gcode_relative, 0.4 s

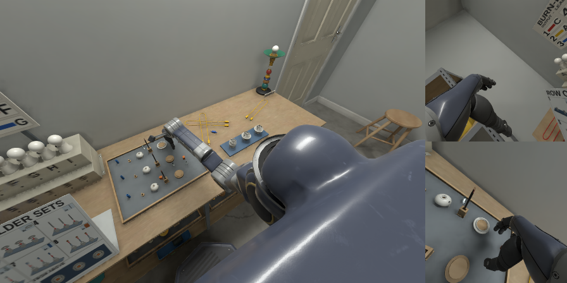R 657 -258 63, 2 0 -100, 98 -18 2, 68, tips 15 5 124, 24 88 125, 6 88 125, -10 40 66, -21 39 59. L 398 458 392, 34 71 -62, -45 -46 -77, 96, tips 15 12 123, 21 -106 124, 4 -106 125, -13 -107 122, -28 -104 102. Base. Head -43 49. Camera 90 -53 716, 47 -45 -76, -69 -73 0

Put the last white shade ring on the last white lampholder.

T1 G91 G1 X47.8 Y30.5 Z-12.3 A-0.2 B-0.1 C8.6 S68.5
T2 G91 G1 X0.3 Y0.0 Z-0.1
